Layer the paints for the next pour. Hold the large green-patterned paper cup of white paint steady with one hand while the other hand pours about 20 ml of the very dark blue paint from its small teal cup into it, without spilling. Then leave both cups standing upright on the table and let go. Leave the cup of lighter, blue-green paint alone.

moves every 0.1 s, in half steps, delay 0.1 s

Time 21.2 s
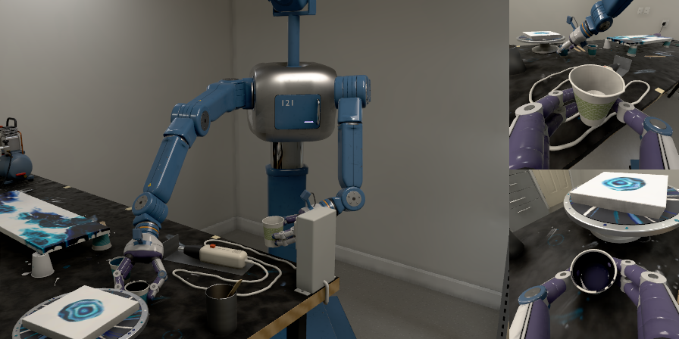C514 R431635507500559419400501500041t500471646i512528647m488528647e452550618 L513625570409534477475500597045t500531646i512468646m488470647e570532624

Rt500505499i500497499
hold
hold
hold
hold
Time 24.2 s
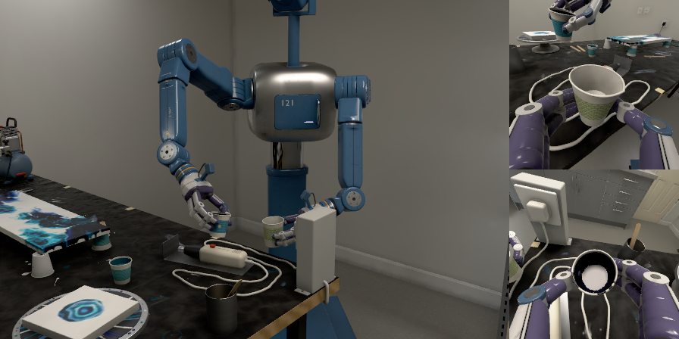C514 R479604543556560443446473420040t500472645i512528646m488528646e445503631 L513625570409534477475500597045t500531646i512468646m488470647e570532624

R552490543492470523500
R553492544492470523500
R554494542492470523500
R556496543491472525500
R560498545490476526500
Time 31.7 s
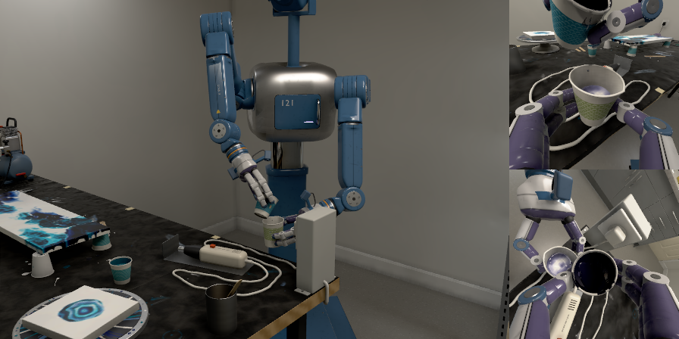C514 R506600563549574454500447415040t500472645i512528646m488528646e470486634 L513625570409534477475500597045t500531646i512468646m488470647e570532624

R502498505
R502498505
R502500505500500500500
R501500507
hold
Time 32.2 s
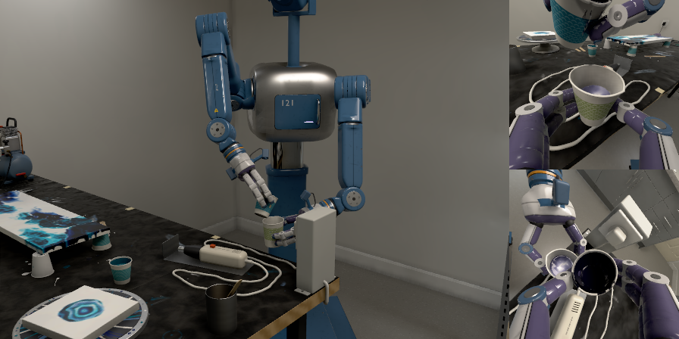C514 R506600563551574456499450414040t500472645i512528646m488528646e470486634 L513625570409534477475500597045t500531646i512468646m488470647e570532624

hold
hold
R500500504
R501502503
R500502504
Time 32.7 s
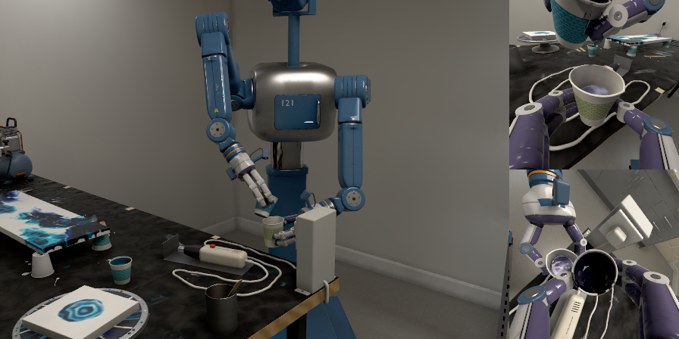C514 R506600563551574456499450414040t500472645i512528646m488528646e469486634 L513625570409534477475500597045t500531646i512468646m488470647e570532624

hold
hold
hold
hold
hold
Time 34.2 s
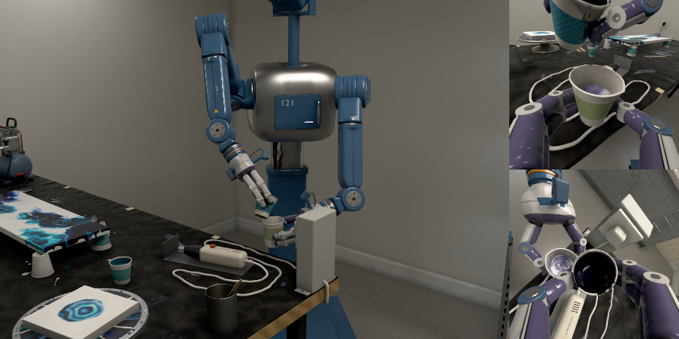C514 R506601563551574456499450414040t500472645i512528646m488528646e469486634 L513625570409534477475500597045t500531646i512468646m488470647e570532624

hold
hold
hold
hold
hold
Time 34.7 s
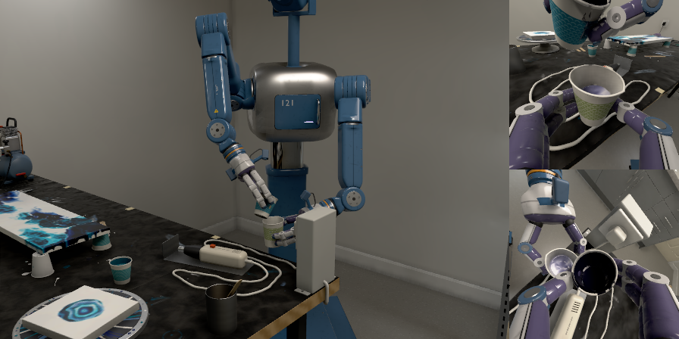C514 R506601563551574456499450414040t500472645i512528646m488528646e469486634 L513625570409534477475500597045t500531646i512468646m488470647e570532624

hold
hold
hold
hold
hold
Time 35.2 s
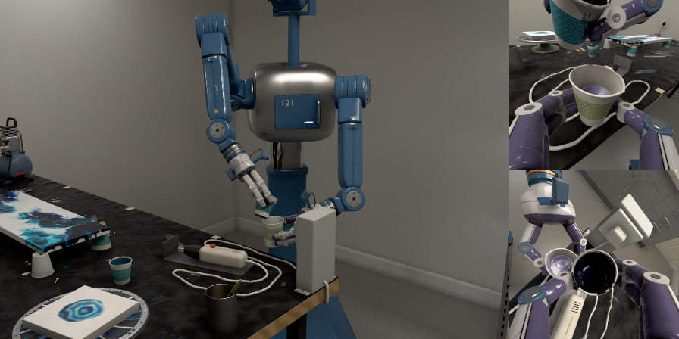C514 R506601563551574456499450414040t500472645i512528646m488528646e469486634 L513625570409534477475500597045t500531646i512468646m488470647e570532624

hold
hold
hold
hold
hold
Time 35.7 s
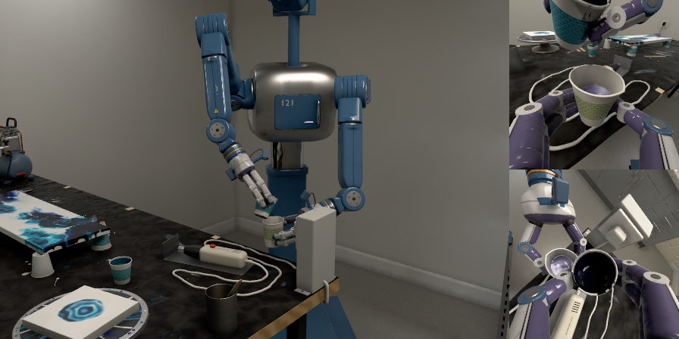C514 R506601563551574456499450414040t500472645i512528646m488528646e469486634 L513625570409534477475500597045t500531646i512468646m488470647e570532624

hold
hold
hold
hold
hold
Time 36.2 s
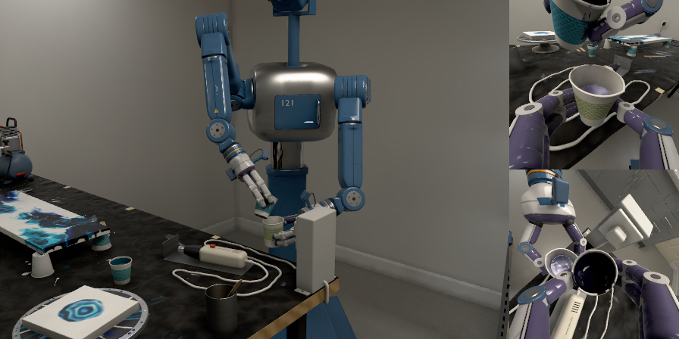C514 R506601563551574456499450414040t500472645i512528646m488528646e469486634 L513625570409534477475500597045t500531646i512468646m488470647e570532624

hold
hold
hold
hold
hold
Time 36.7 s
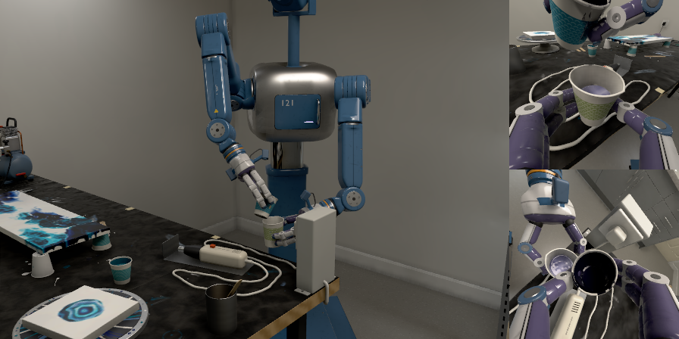C514 R506601563551574456499450414040t500472645i512528646m488528646e469486634 L513625570409534477475500597045t500531646i512468646m488470647e570532624

hold
hold
hold
R501500507496500502500
R502500508494500506500
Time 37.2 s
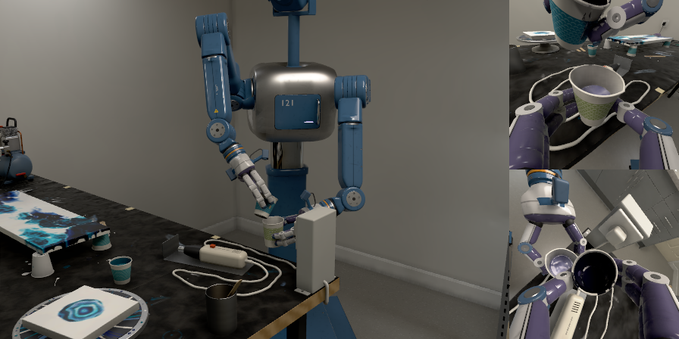C514 R506601563551574456499449414040t500472645i512528646m488528646e470486634 L513625570409534477475500597045t500531646i512468646m488470647e570532624

R504500509488500509500
R505500512483498513500
R505502512479500518500
R504504509475500520500
R504504509474500522500
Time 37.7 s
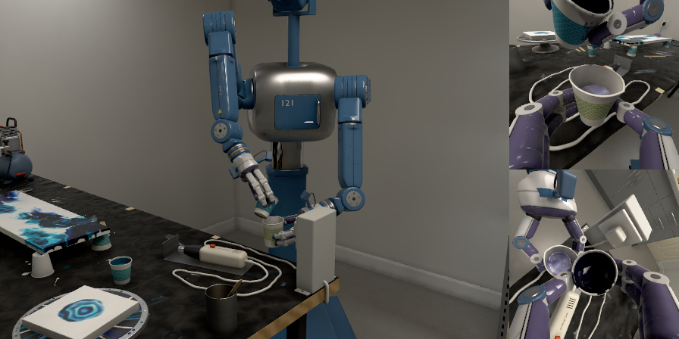C514 R506601563542573446506439421040t500472645i512528646m488528646e478484635 L513625570409534477475500597045t500531646i512468646m488470647e570532624

R504506509474500522500
R505504507475500520500
R504502509475500520500
R504500509475500520500
R504498509475500520500
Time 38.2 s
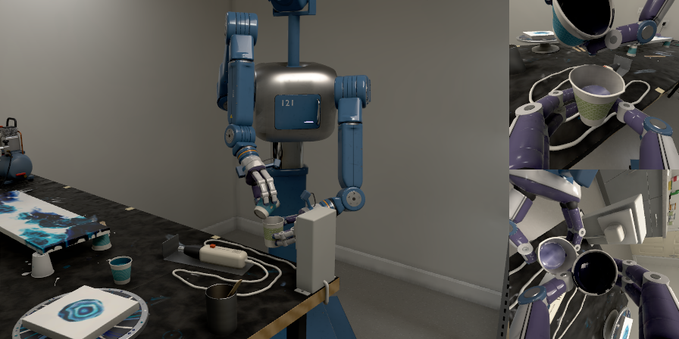C514 R507602564529566430519425437040t500472645i512528646m488528646e495486636 L513625570409534477475500597045t500531646i512468646m488470647e570532624

R505498507479500518500
R505498507483500513500
R503498506491502508500
hold
R501498503501500498500
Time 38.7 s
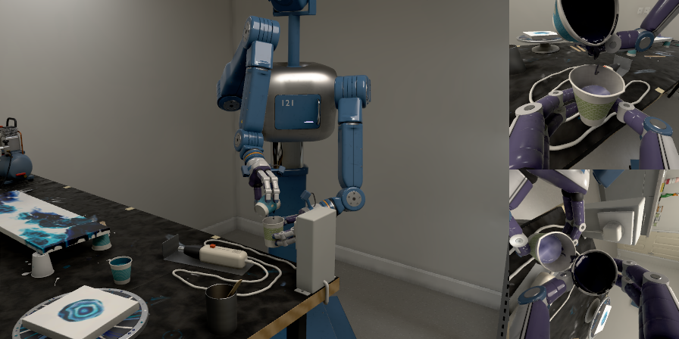C514 R507602565521558421529419448040t500472645i512528646m488528646e506490637 L513625570409534477475500597045t500531646i512468646m488470647e570532624

R499498502506500494500
R499500502513500489500
R498498499519500483500
R498496499524498477500
R496496500528498475500
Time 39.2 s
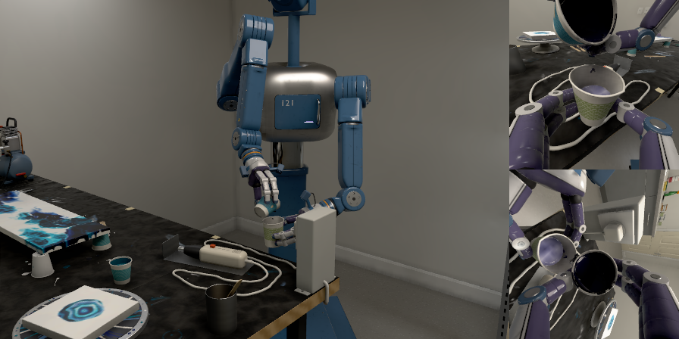C514 R507602564527564428521423440040t500472645i512528646m488528646e494486635 L513625570409534477475500597045t500531646i512468646m488470647e570532624

R496494500531500474500
R496492500531500474500
R496492502530500476500
R496492502530500476500
R496492502525500480500
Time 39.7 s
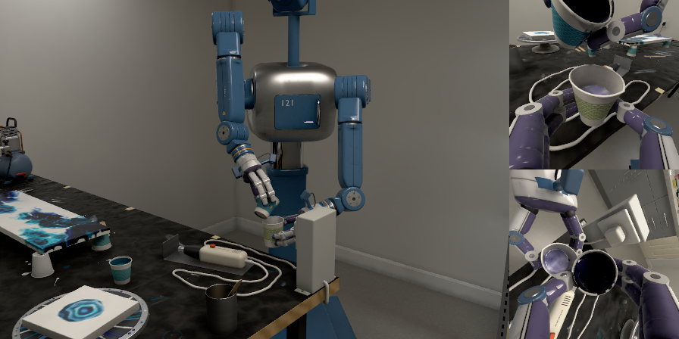C514 R507601563543573446505439421040t500472645i512528646m488528646e475485635 L513625570409534477475500597045t500531646i512468646m488470647e570532624

R495494504521498484500
R499498506512498491500
R501498507507500495500
hold
hold
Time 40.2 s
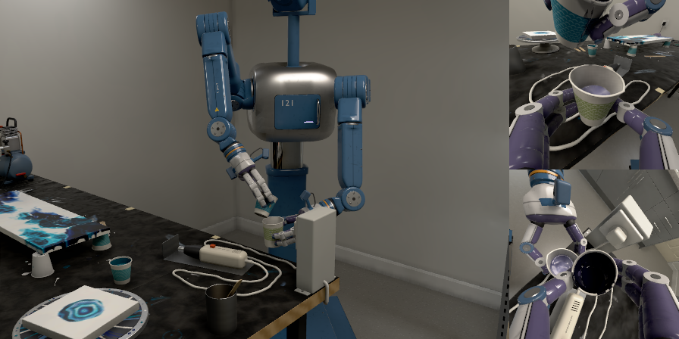C514 R506600563550575457500450413040t500472645i512528646m488528646e470486635 L513625570409534477475500597045t500531646i512468646m488470647e570532624

hold
hold
hold
hold
hold
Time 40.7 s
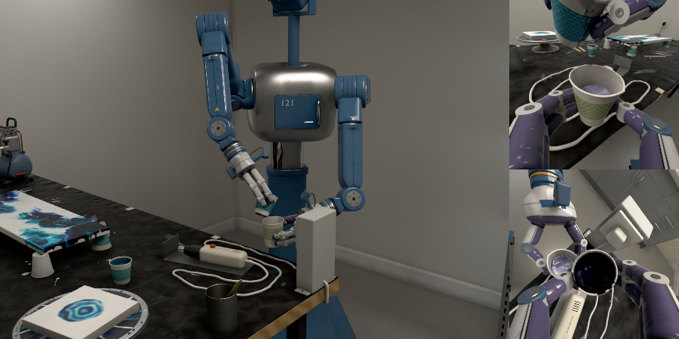C514 R506600563551575457500450413040t500472645i512528646m488528646e470486635 L513625570409534477475500597045t500531646i512468646m488470647e570532624

hold
hold
hold
hold
hold
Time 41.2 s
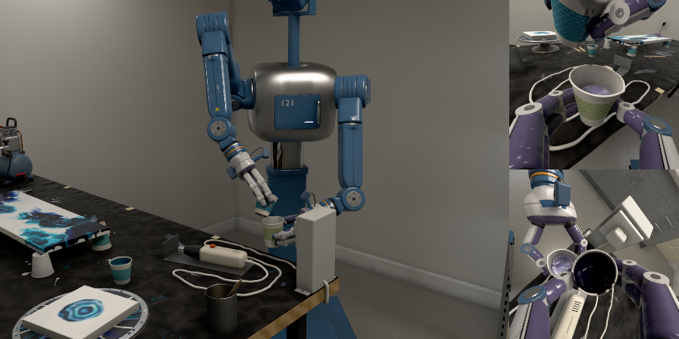C514 R506600563551575457500450413040t500472645i512528646m488528646e470486635 L513625570409534477475500597045t500531646i512468646m488470647e570532624

hold
hold
hold
hold
hold
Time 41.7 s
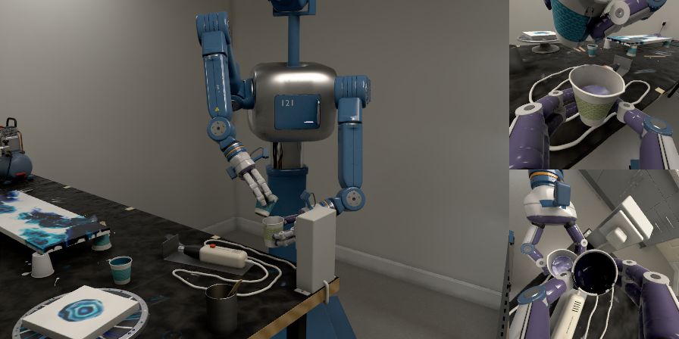C514 R506600563551575457500450413040t500472645i512528646m488528646e470486635 L513625570409534477475500597045t500531646i512468646m488470647e570532624

hold
R501500507495500502500
R501502507491500504500
R502504508486500508500
R504506509483500513500
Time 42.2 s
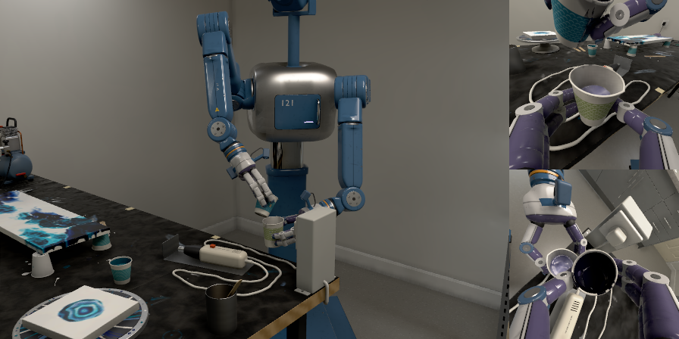C514 R506600563549574454501447415040t500472645i512528646m488528646e472485635 L513625570409534477475500597045t500531646i512468646m488470647e570532624

R505506507476500518500
R505506507472500521500
R504506509471500523500
R504506509473502524500
R504504509473502524500
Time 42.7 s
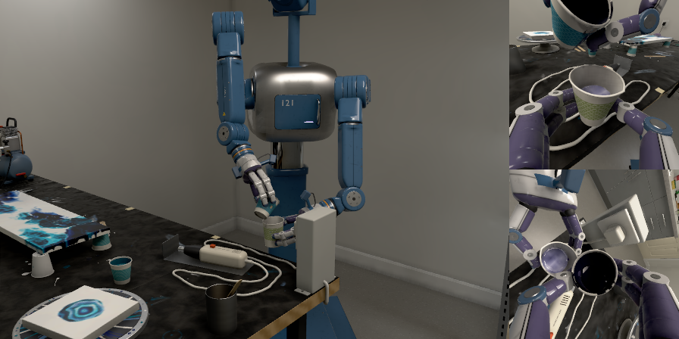C514 R507602563536570438512431429040t500472645i512528646m488528646e486485635 L513625570409534477475500597045t500531646i512468646m488470647e570532624

R506500510471500523500
R506498510471500523500
R504498509474500522500
R504498509479500518500
R503498506487500511500
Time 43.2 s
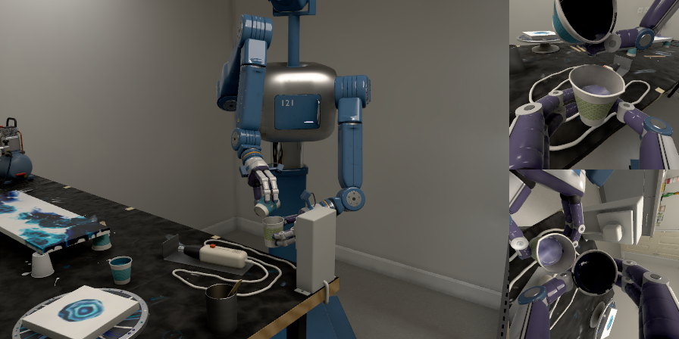C514 R507602564523559422527420447040t500472645i512528646m488528646e504490636 L513625570409534477475500597045t500531646i512468646m488470647e570532624

hold
hold
hold
hold
hold
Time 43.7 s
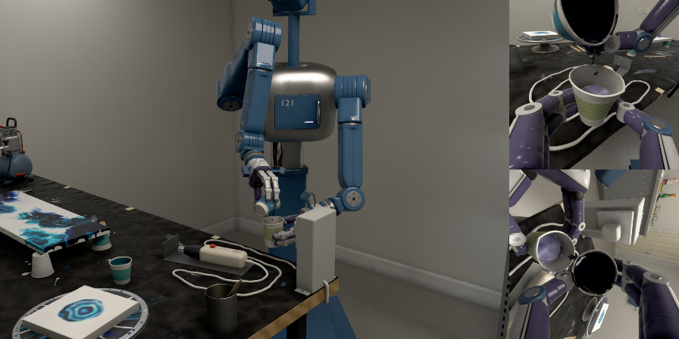C514 R507602564521556420530419450040t500472645i512528646m488528646e506490636 L513625570409534477475500597045t500531646i512468646m488470647e570532624

hold
hold
R504498505
hold
hold
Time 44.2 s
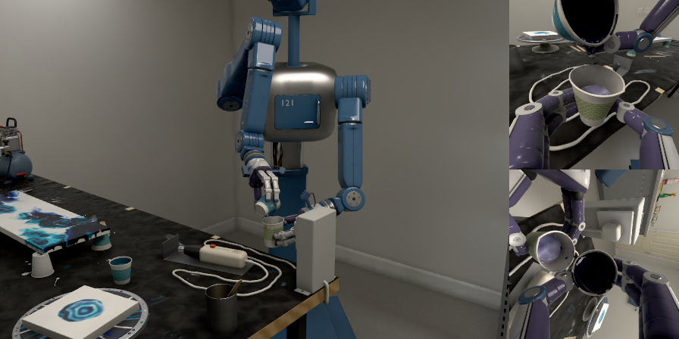C514 R508602565521557420530419450040t500472645i512528646m488528646e507490637 L513625570409534477475500597045t500531646i512468646m488470647e570532624

hold
hold
hold
hold
hold
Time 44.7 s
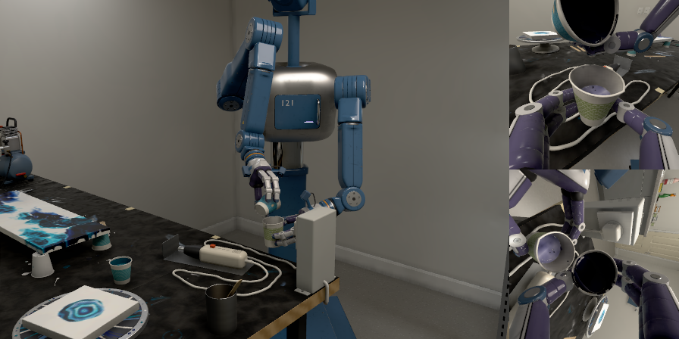C514 R508602565521557420530419450040t500472645i512528646m488528646e507490637 L513625570409534477475500597045t500531646i512468646m488470647e570532624

hold
hold
hold
hold
hold
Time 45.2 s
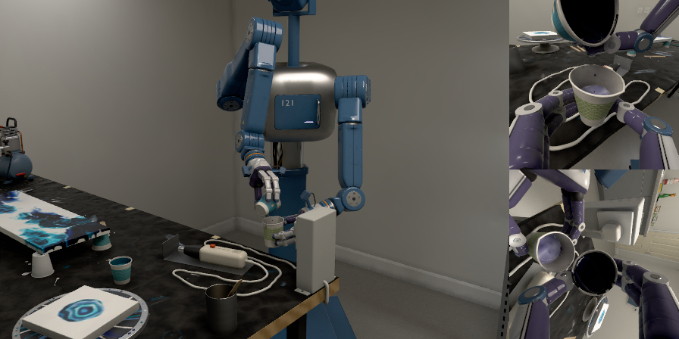C514 R508602565521557420530419450040t500472645i512528646m488528646e507490637 L513625570409534477475500597045t500531646i512468646m488470647e570532624

hold
hold
hold
hold
hold
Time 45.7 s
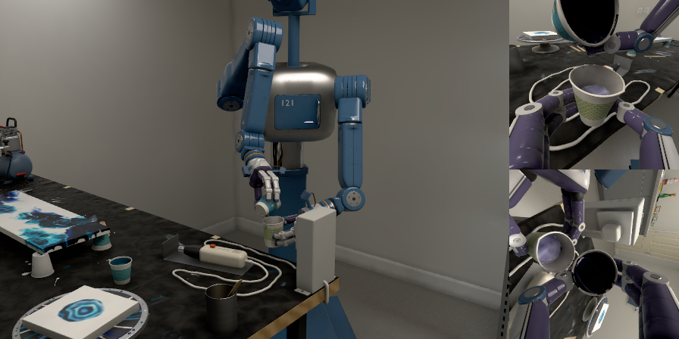C514 R508602565521557420530419450040t500472645i512528646m488528646e507490637 L513625570409534477475500597045t500531646i512468646m488470647e570532624

hold
hold
hold
hold
hold
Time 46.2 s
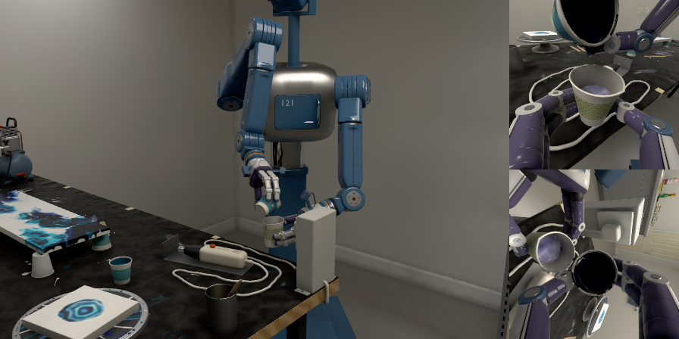C514 R508602565521557420530419450040t500472645i512528646m488528646e507490637 L513625570409534477475500597045t500531646i512468646m488470647e570532624

hold
hold
hold
hold
hold
